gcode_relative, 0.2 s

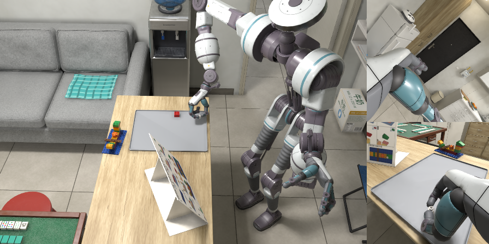R 327 -319 49, 10 46 -88, 98 -22 -1, 2, tips 24 40 132, 27 71 135, 9 54 88. L 542 621 524, 96 21 -16, 22 -98 0, 119, tips 21 14 152, 30 -130 154, 6 -130 154. Base. Camera 1315 1076 1616, -39 -62 -68, -85 53 0

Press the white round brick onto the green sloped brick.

T1 G91 G1 X37.4 Y-13.0 Z14.6 A0.0 B0.0 C-7.1 S0.5
T1 M100 (middle) 0.0 0.0 -2.5
